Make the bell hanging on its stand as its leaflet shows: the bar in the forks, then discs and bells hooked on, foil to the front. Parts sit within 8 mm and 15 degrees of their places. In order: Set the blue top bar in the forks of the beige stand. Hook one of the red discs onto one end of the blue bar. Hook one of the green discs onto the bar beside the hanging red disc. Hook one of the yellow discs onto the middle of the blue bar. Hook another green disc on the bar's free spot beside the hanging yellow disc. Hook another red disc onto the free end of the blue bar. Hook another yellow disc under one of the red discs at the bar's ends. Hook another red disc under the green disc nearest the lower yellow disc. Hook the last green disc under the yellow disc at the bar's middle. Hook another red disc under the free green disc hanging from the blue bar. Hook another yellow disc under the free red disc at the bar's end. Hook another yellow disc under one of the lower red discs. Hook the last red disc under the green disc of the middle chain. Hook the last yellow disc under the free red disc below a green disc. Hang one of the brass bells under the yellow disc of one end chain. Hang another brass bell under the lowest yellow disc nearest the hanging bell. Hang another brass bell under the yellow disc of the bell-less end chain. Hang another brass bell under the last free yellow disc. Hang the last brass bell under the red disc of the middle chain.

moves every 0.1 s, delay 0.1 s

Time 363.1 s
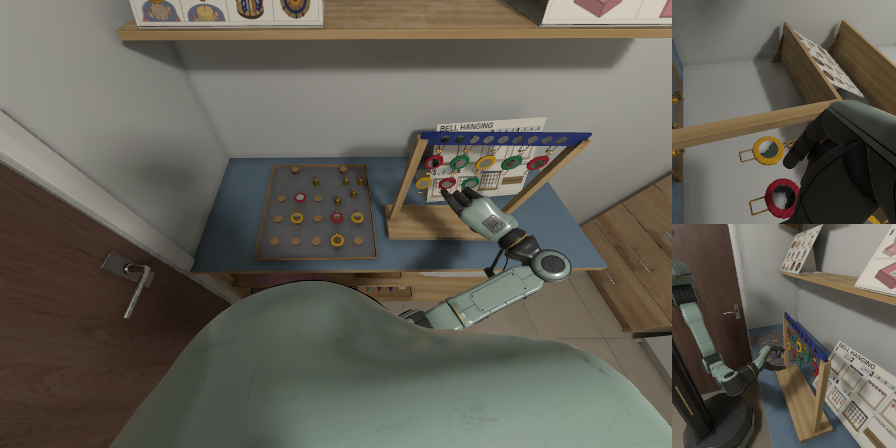C558 R585632349492546588424440524046t520512649i519600650m508553589r486548580e541652259

R460502490491510501500
R458502492491510502500
R457503495490511502500
R456504500489511502500
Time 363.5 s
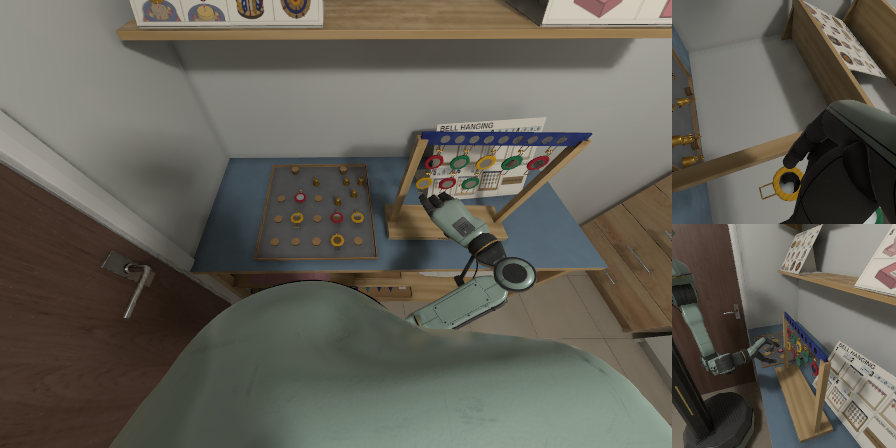C558 R568634344505559581431444545046t520512649i519600650m508553589r486548580e523660253

R457505504489512503500
R459507507489513504500
R462507510489512504500
R465508512489512503500
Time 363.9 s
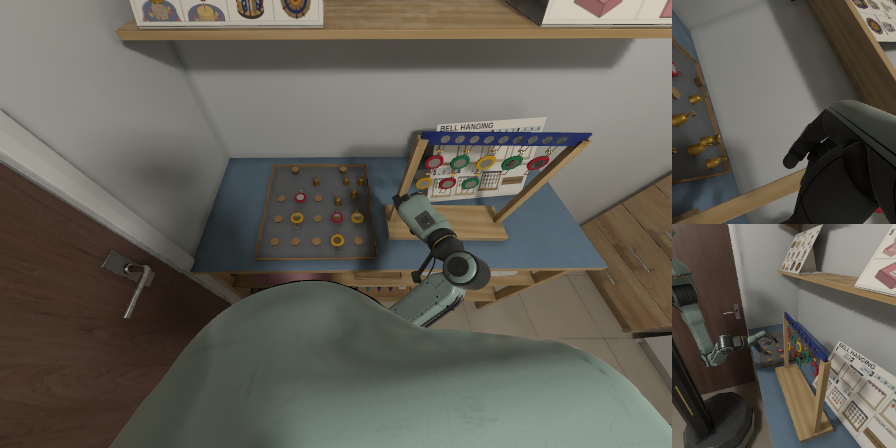C558 R550637346517573566444452567046t520512649i519600650m508553589r486548580e509664249

R468509514490512503500
R470509516491511503500
R471509517492511503500
R472509518493511503500
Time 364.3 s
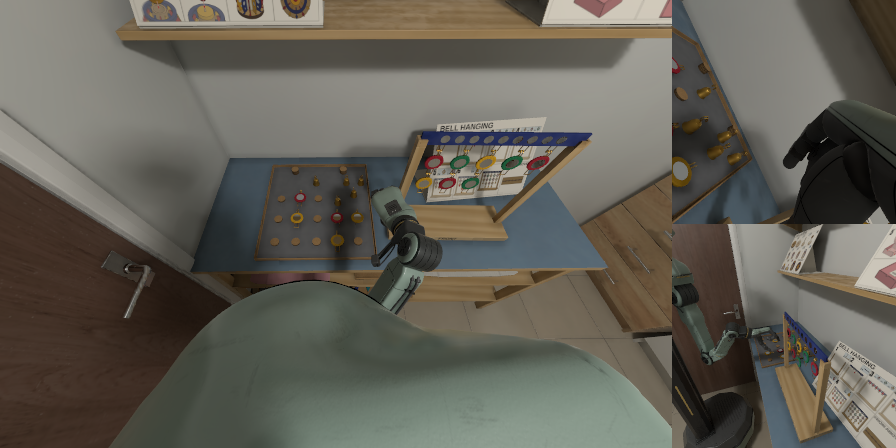C558 R536642352524583550460461583046t520512649i519600650m508553589r486548580e503664249

R473509519493511502500
R473509520493511502500
R472510521494511502500
R471510522495512501500
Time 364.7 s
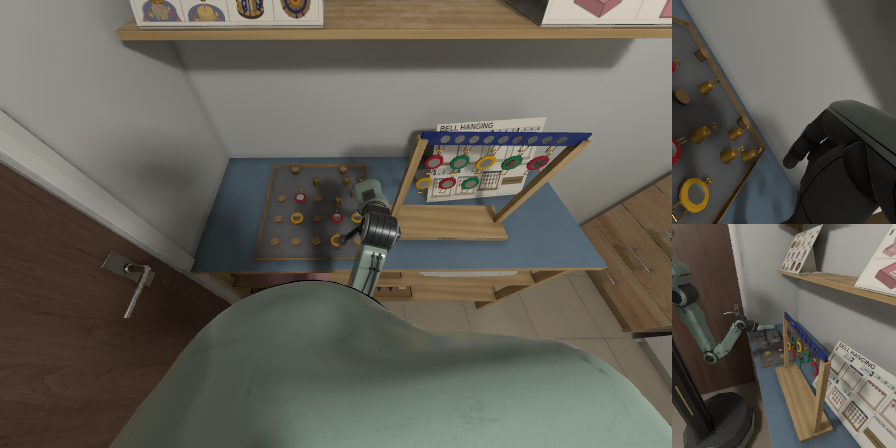C558 R524646359529589536478470593046t520512649i519600650m508553589r486548580e501663254

R470509522495513500500
R468510522495513500500
R467511522495514500500
R465512524495515499500
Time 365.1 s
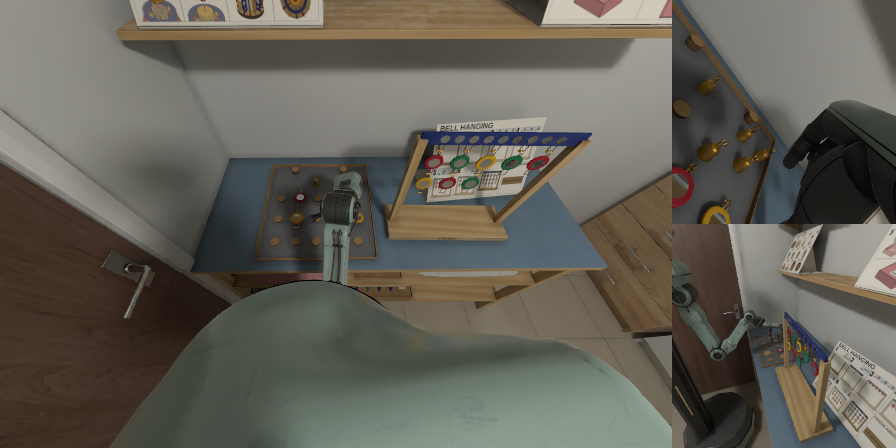C558 R511651368534591522498478597046t520512649i519600650m508553589r486548580e496661265

R463512524495516499500
R463512524495517499500
R464513524494517499500
R466513523494516499500
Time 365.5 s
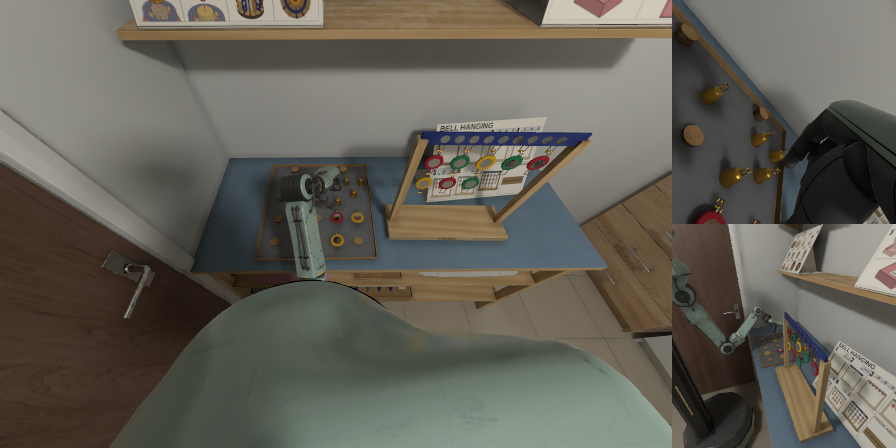C558 R495656378539592504523486596046t520512649i519600650m508553589r486548580e486655280

R468513522495516498500
R471512520495515498500
R473511519495514499500
R475510518496513500500
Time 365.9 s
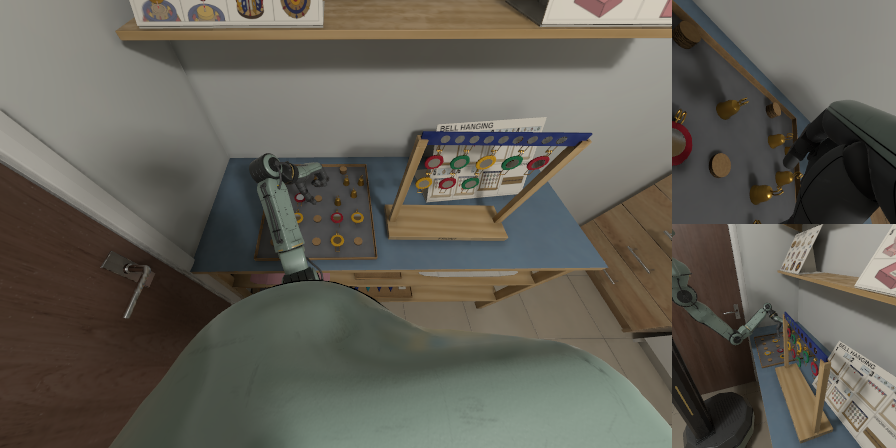C558 R482662387541590486546493589046t520512649i519600650m508553589r486548580e475645295

R477510516496512500500
R478509514497511500500
R478509512498511501500
R479509511498511501500
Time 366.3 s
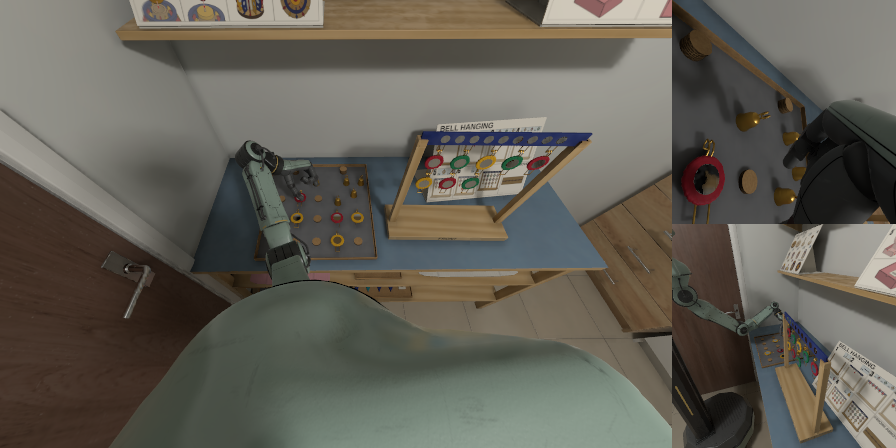C558 R470667394537589472564498577046t520512649i519600650m508553589r486548580e467633307

R481508508499510501500
R485507505500507501500
R491506503500504501500
R496503501
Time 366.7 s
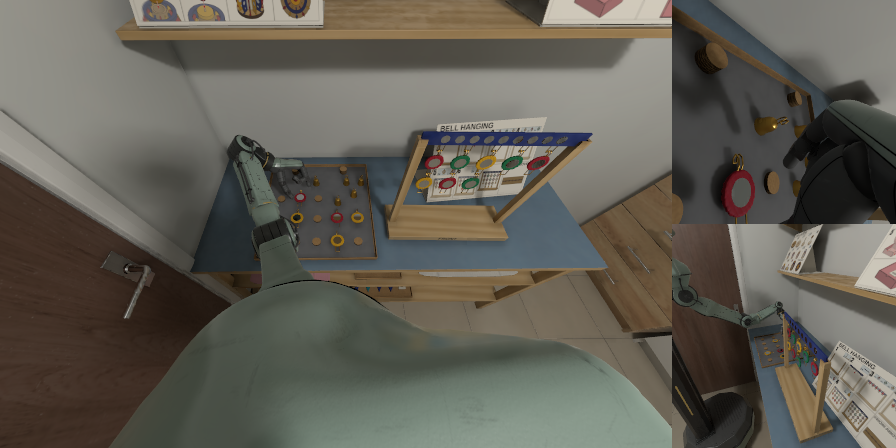C558 R464670396533588467572499570046t520512649i519600650m508553589r486548580e462623313

hold
hold
hold
R500510500500500501500t500504500i500497500
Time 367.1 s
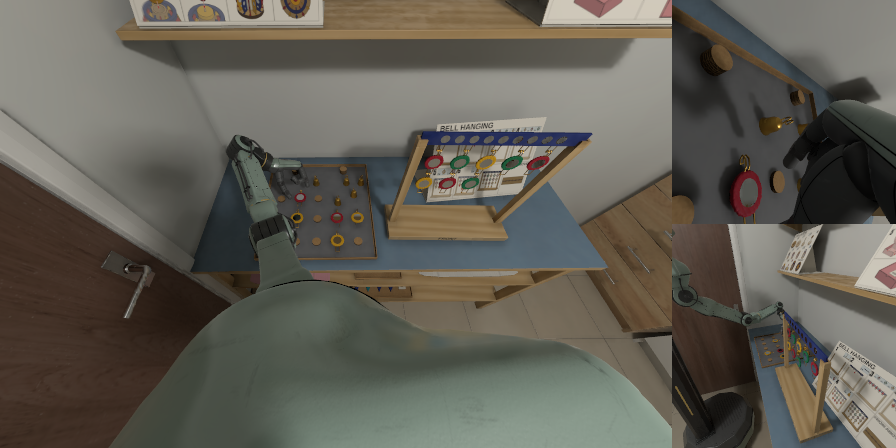C558 R463671396532589467572499569046t520512649i519600650m508553589r486548580e462623314

R501520500t500506500i500495500
R501522500
R500519501t500505500i500495500
R499513500t500504500i500495500
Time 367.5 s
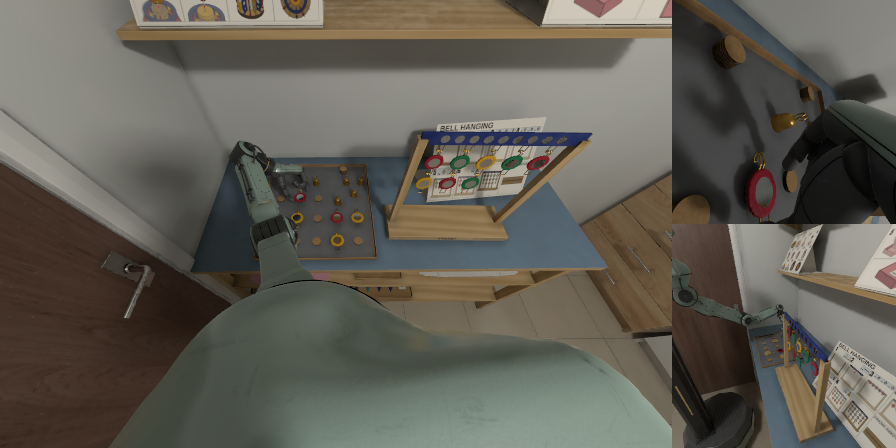C558 R463678396532589467572500569038t520517649i519596650m508553589r486548580e462623314

R500508500t499504500i500495500
Rt500503500i500495500
Rt500503500i500494500
Rt500504500
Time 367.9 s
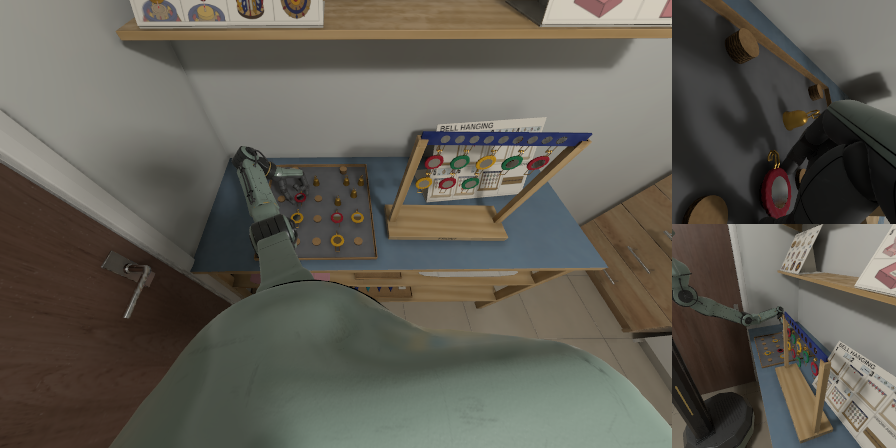C558 R463681396532589467572500569031t519521649i519589650m508553589r486548580e462623314

Rt500504500i500494500
Rt500501500i500497500
Rt501505499i501493498m500500498r500500498
R500499500t501510499i502489498m500499496r500500496
R500490499t501511498i502488497
R502480498t501512498i501489498m500500496r500500496
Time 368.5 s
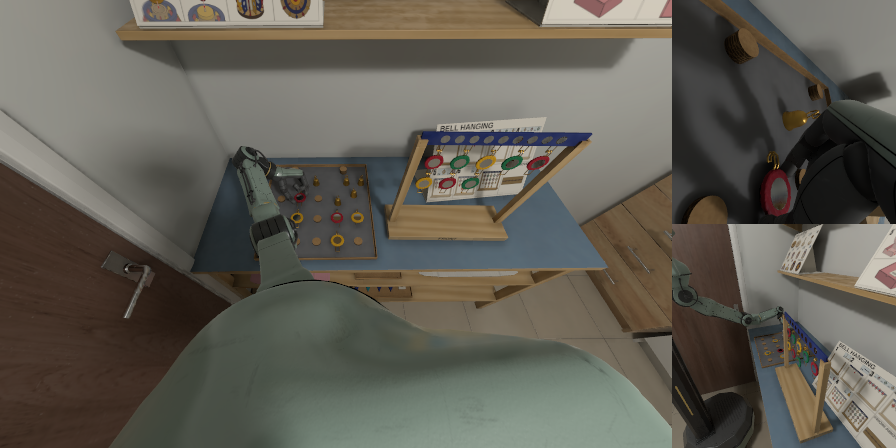C558 R463681396532589467572500569028t519522649i520586650m508552587r487548577e462623313

R509480494503500500500t501512498m500500496r500500497
R516485489505500499500m500500496r500500497
R519489486506501499500m500500496r500501497
R520489484506501499500
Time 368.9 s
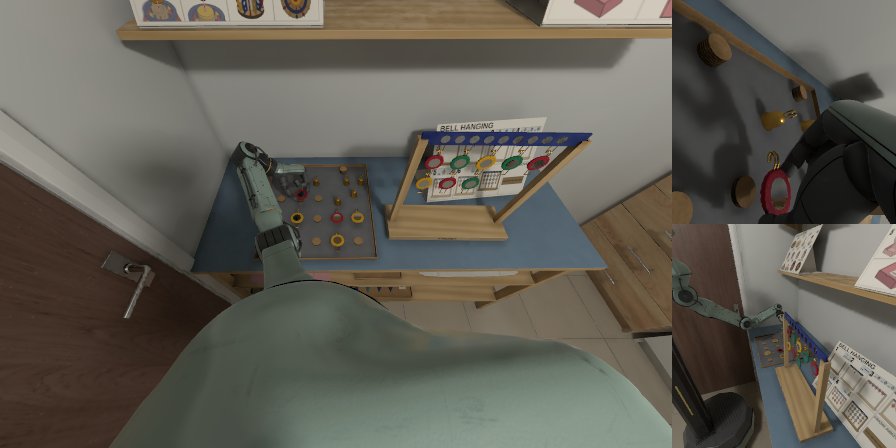C558 R468673393532591472572496569027t519523648i520586650m508552582r487548573e466633307

R522489480507501499500m500500496r500501497
R524489477507501499500
R527489474508501498500m500501497r500501497
R529489472508501498500
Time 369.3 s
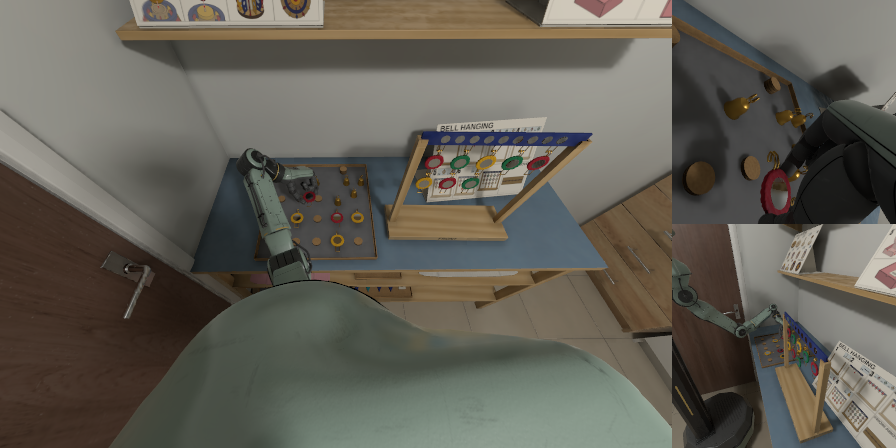C558 R478668385532593483573488567027t519523648i520586650m508552578r486550570e473645294

R532489470509501499500
R536489468509500499500m500501499r500502499
R539489467510500499500
R542488467510501499500
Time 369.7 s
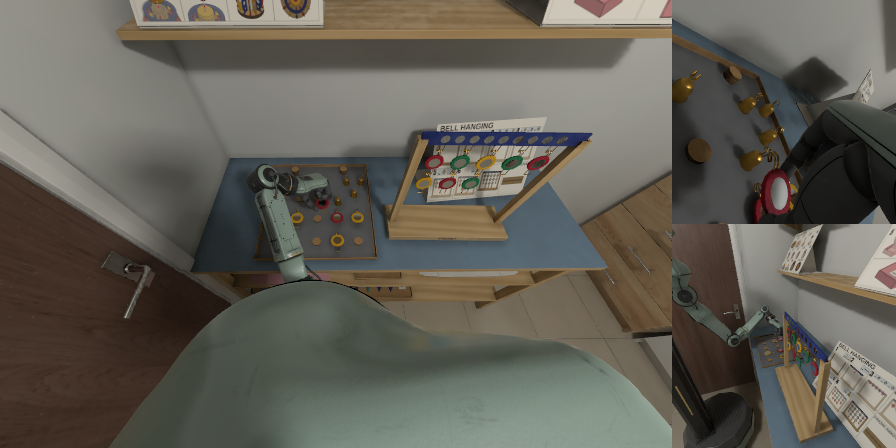C558 R492663372532595496573478565028t519523648i520586650m508554576r486551568e483656278

R543488468509501500500
R544489471509501500500
R545489473510501500500
R546488474510501500500
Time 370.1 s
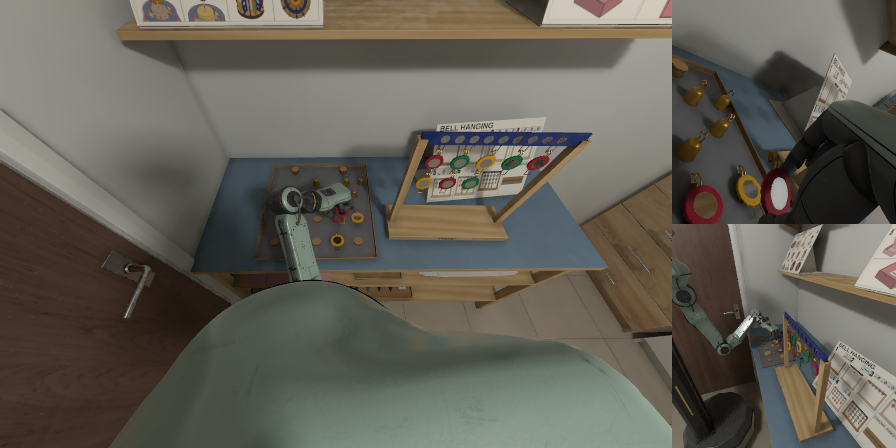C558 R511658359531594511574469560028t519523648i520586650m508554576r486552567e492662261

R547487475511501500500
R547487478511502499500
R547486480512503499500
R548485483513503500500
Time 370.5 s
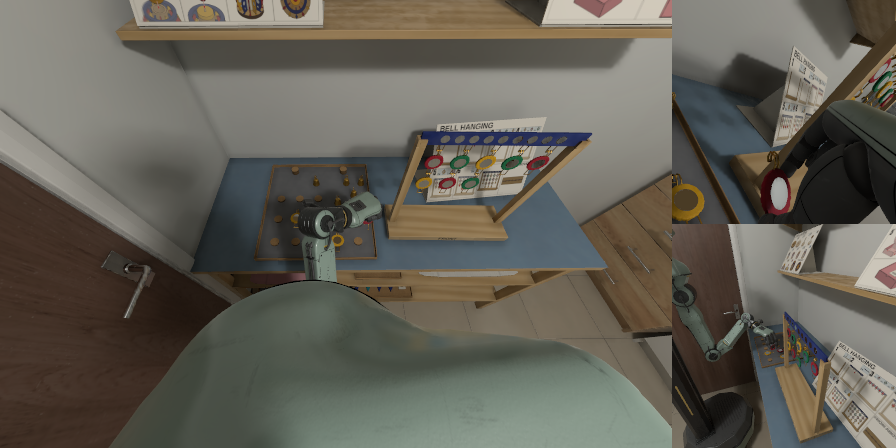C558 R532652350531592526575460553028t519523648i520586650m508554576r486552567e497664246

R548485486513503500500
R549484489514503499500
R550484493515502498500
R550485497515502498500
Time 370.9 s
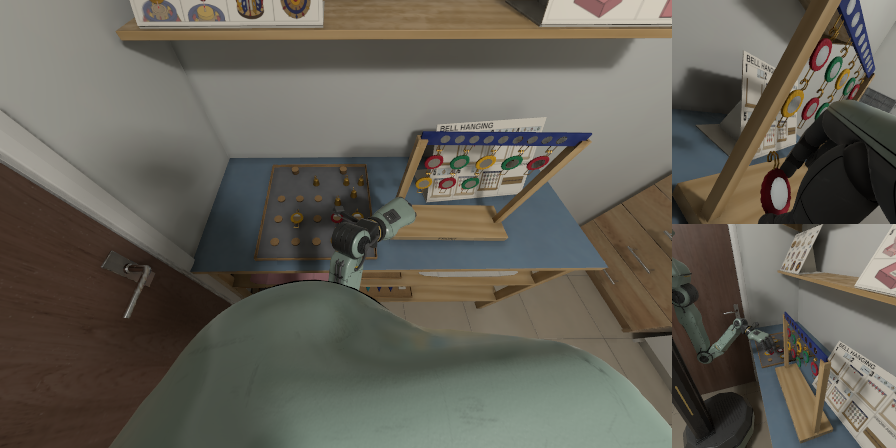C558 R554644344531585542577451541028t519523648i520586650m508554576r486552567e497665238

R550486500515502498500
R550487504515501498500
R551489507515501497500
R551489509515500497500
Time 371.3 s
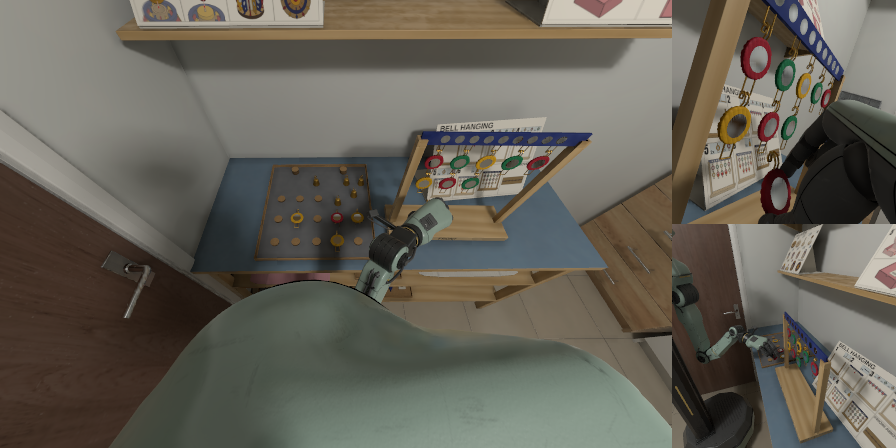C558 R576638346533573560576442528028t519523648i520586650m508554576r486552567e499665241

R551489510515499497500
R551490510515499498500
R550490511516499498500
R549489511516499498500
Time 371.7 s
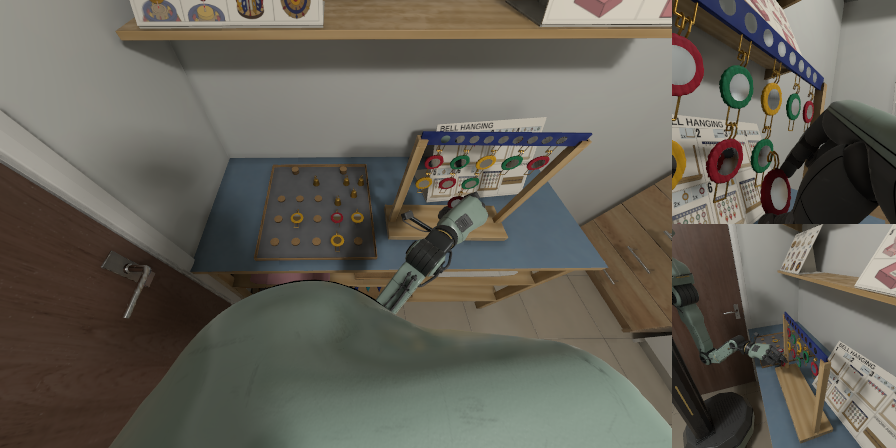C558 R598632351534557575574435516028t519523648i520586650m508554576r486552567e507664248

R548489511515499498500
R542491510513499499500
R534493509510499500500
R524495510508500500500
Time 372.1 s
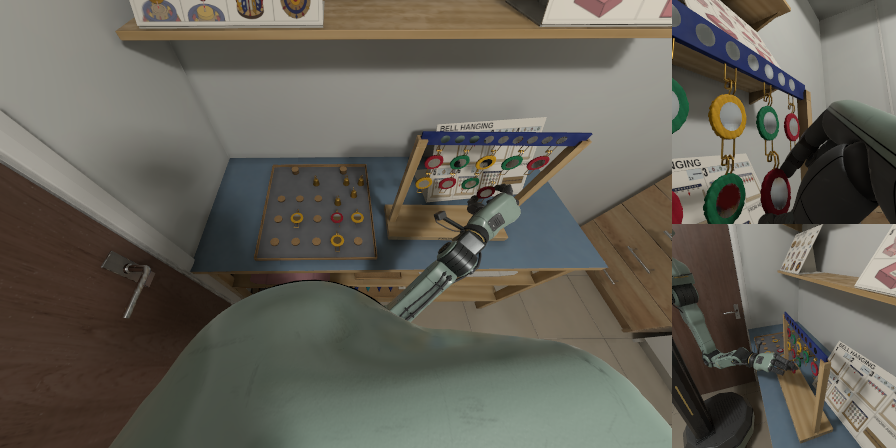C558 R617627355533540586573432504028t519523648i520586650m508554576r486552567e518661255

R515497510505500500500
R507499507503500500500
hold
hold
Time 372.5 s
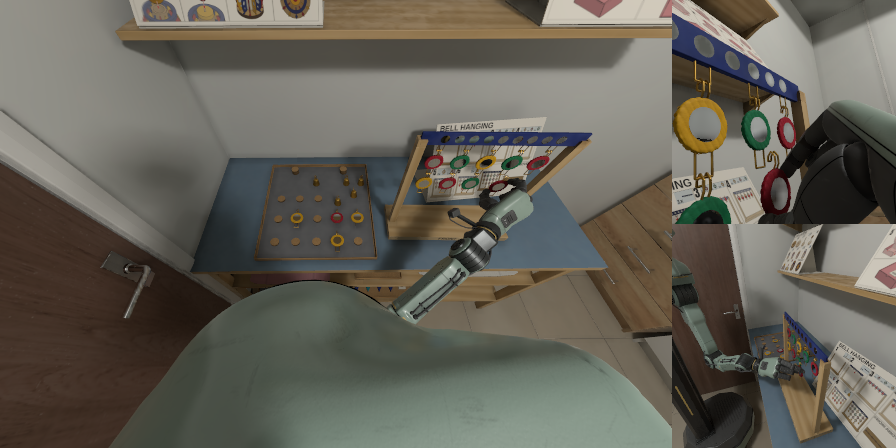C558 R623625358532534588573432500028t519523648i520586650m508554576r486552567e521660257

hold
R501500505499499501500
R501501510
R501501511500499501500
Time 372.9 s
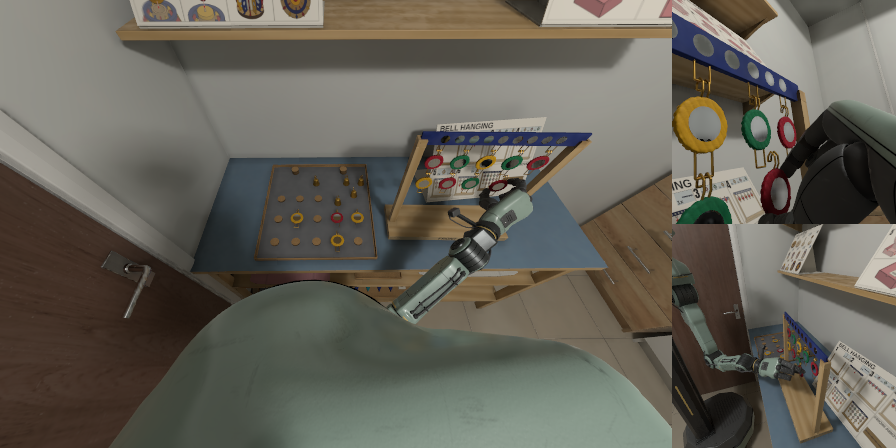C558 R623625361531535588573432501028t519523648i520586650m508554576r486552567e522660259

R500501509
R500500506
R500501503
R500503501
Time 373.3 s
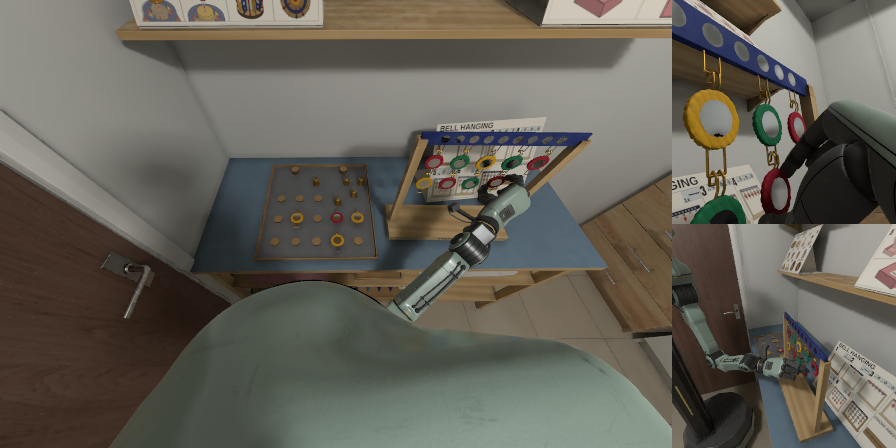C558 R623626364531535589574433501028t519523648i520586650m508554576r486552567e523659260

R500506500
R500506500
R500505500
hold
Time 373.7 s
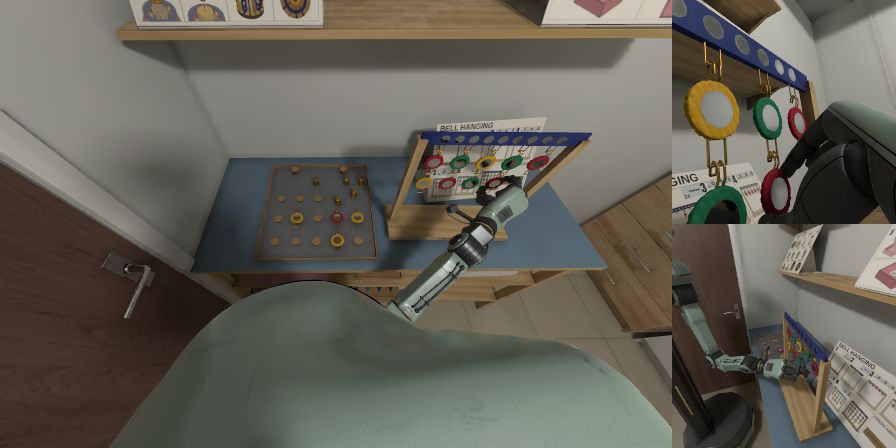C558 R623628364531535589574433501028t519523648i520586650m508554576r486552567e523659260

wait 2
Rt500506499i501494499
Rt500499500i500499500
Ri500501500
hold
Rt500499500i500501500
